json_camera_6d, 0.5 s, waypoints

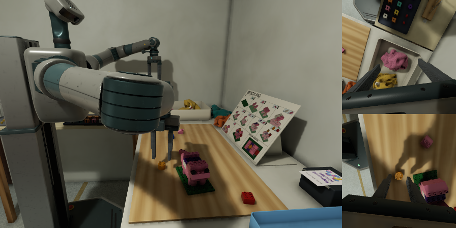R -36 166 731, -2 96 28, 99 6 -13, 50. L -128 -270 1410, -1 96 28, -59 -23 77, 128. Base. Camera 429, 2 -96 -28
{"right": {"position": [-0.036, 0.166, 0.731], "rotation": [0.140, -0.274, 0.952, 0.990, 0.058, -0.129], "gripper": 0.050}, "left": {"position": [-0.128, -0.270, 1.410], "rotation": [-0.808, 0.151, -0.569, -0.589, -0.232, 0.774], "gripper": 0.128}, "base": [0.000, 0.000, 0.000]}

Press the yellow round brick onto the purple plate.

{"right": {"position": [-0.037, 0.184, 0.736], "rotation": [0.131, -0.276, 0.952, 0.991, 0.056, -0.120], "gripper": 0.050}, "left": {"position": [-0.128, -0.270, 1.410], "rotation": [-0.808, 0.151, -0.569, -0.589, -0.231, 0.775], "gripper": 0.128}, "base": [0.000, 0.000, 0.000]}
